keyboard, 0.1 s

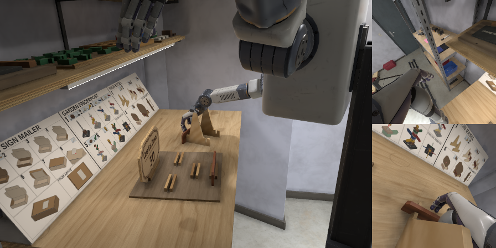R -6 568 1354, 1 100 3, -80 -1 60, 40, tips 15 19 125, 24 74 126, 7 74 125, -10 41 66, -22 39 60. L -96 33 581, -21 96 21, 37 -12 92, 96, tips 15 12 123, 21 -106 124, 4 -106 125, -13 -107 122, -28 -104 102. Base. Camera 1488, -2 36 93, 100 5 0

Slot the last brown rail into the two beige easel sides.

R> r8
